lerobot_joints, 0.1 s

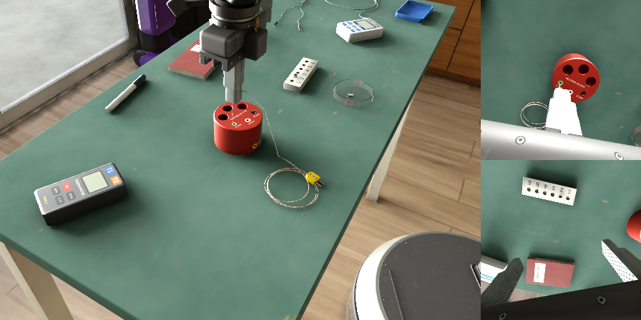R joints 102 23 -110 87 -75 12 154, 575 -206 167, 0 0 -100, 0 100 0, 110. L joints 98 -10 -128 54 -62 29 -51, 626 30 115, 0 1 -100, -49 -87 -1, 0. Torso joints 752. Camera 610 595 493, 0 -74 -68, -100 -2 2
{"right_j1.pos": 102.1, "right_j2.pos": 23.1, "right_j3.pos": -110.0, "right_j4.pos": 87.4, "right_j5.pos": -75.4, "right_j6.pos": 11.8, "right_j7.pos": 153.8, "right_grip.pos": 100, "left_j1.pos": 98.5, "left_j2.pos": -9.6, "left_j3.pos": -127.8, "left_j4.pos": 53.7, "left_j5.pos": -61.6, "left_j6.pos": 28.9, "left_j7.pos": -51.3, "left_grip.pos": 0, "t1.pos": 752.4}

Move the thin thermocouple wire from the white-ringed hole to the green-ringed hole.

{"right_j1.pos": 102.1, "right_j2.pos": 23.1, "right_j3.pos": -110.0, "right_j4.pos": 87.4, "right_j5.pos": -75.4, "right_j6.pos": 11.8, "right_j7.pos": 153.8, "right_grip.pos": 100, "left_j1.pos": 98.3, "left_j2.pos": -9.6, "left_j3.pos": -127.8, "left_j4.pos": 53.8, "left_j5.pos": -61.5, "left_j6.pos": 28.6, "left_j7.pos": -51.2, "left_grip.pos": 1, "t1.pos": 752.4}
